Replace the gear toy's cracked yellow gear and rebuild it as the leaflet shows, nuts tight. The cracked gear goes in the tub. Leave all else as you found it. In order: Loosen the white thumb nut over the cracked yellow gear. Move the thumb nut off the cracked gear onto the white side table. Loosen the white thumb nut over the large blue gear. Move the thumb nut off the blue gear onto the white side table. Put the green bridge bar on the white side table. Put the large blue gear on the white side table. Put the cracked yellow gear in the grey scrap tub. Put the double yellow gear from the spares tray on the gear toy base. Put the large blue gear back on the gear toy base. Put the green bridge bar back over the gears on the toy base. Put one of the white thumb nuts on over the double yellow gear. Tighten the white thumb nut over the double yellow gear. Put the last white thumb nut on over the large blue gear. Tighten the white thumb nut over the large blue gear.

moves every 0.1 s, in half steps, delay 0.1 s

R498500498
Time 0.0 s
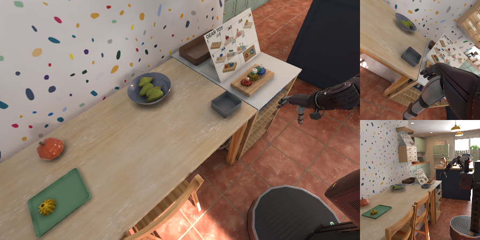C553 R594652361500600500449500586081t513490603i518589604m503590605r489590602l476588586e669588359

hold
Ri501500500r500491501l500498501
Rm501500500r500464495l502480506
Ri502500500m502500500r502446473l505455497
Rr502456456l506448473
Rl503467461
Rl502489470
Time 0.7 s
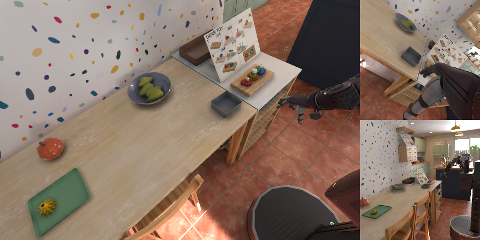C553 R594652362500600500449500586081t513490603i520589604m505590605r491536578l481543583e669588359

Rl500500486
Rr500501496l501500495
R500496498l500501497
R500488498r500501497e500488500
R498476498e500476500
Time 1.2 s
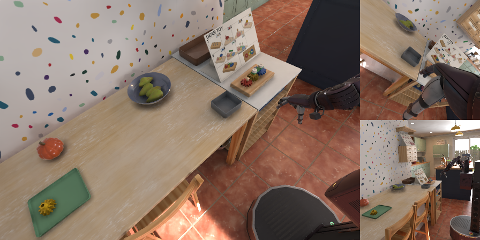C553 R594652362500600500449500586081t513489603i520589604m505590605r491534557l482532551e669588359

R498464498e498464500
R498456498e500458500
R500446498e504452498
R500446498e504454498
R498450498e502456500
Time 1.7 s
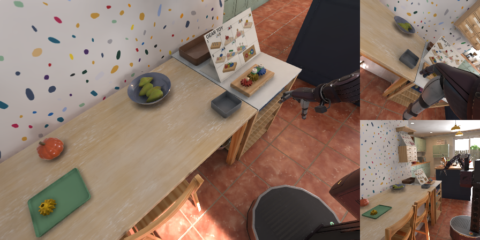C553 R594642362500600500449500586081t513489603i520589604m505590605r491534556l482533550e670579359

R498454498e500456500
R498456498e500456500
R498458498e500456500
R498458498e500456500
R498456498e500456500
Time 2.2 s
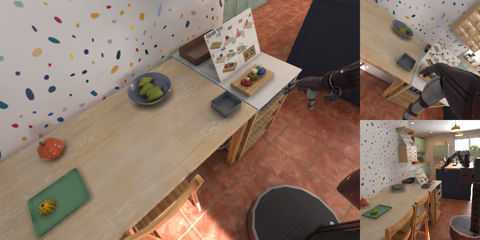C553 R594630362500600500449500586081t513489603i520589604m505590605r491534556l482533550e670568358

R500456498e500456500
R500456498e500456500
R498456498e500456500
R498456498e498456500
R498456498e498456500
